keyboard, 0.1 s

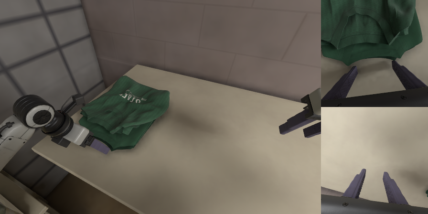R 367 329 270, 7 93 37, -98 0 18, 50. L -245 487 334, 16 94 30, 90 -1 -44, 100. Base. Head 0 42. Camera 1331, 0 67 74, 100 0 0

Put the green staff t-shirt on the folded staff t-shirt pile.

L> w2 x1
